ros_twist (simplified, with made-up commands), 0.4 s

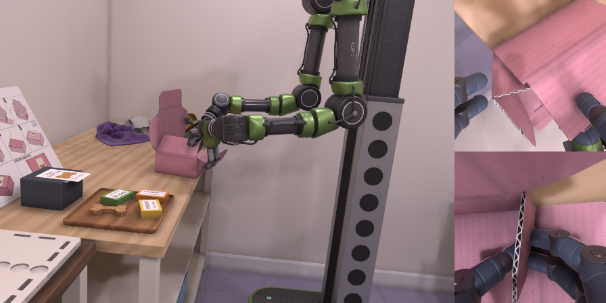R 523 -93 21, 40 1 -92, -18 -98 -9, 0, tips 0 -10 144, 12 6 145, -12 2 143. L 460 139 85, 31 -59 -75, 68 -42 61, 82, tips 0 52 145, 12 -47 147, -12 -47 146. Base. Camera 310 1495 414, 4 -97 -22, -99 -6 8

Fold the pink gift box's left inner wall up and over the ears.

right_twist: {linear: {x: 0.000, y: 0.000, z: 0.000}, angular: {x: 0.00, y: 0.00, z: 0.00}}
right_gripper: {position: 0.000}
right_thumb: {thumb_x: 0.000, thumb_y: 0.000, thumb_z: 0.000}
right_index: {index_x: 0.000, index_y: 0.000, index_z: 0.000}
right_middle: {middle_x: 0.000, middle_y: 0.000, middle_z: 0.000}
left_twist: {linear: {x: 0.018, y: -0.007, z: -0.002}, angular: {x: -0.03, y: -0.24, z: -0.18}}
left_gripper: {position: 0.069}
left_thumb: {thumb_x: 0.000, thumb_y: -0.013, thumb_z: 0.000}
left_index: {index_x: 0.000, index_y: 0.013, index_z: 0.000}
left_middle: {middle_x: 0.000, middle_y: 0.007, middle_z: 0.000}
cmd_vel: {linear: {x: 0.000, y: 0.000}, angular: {z: 0.000}}
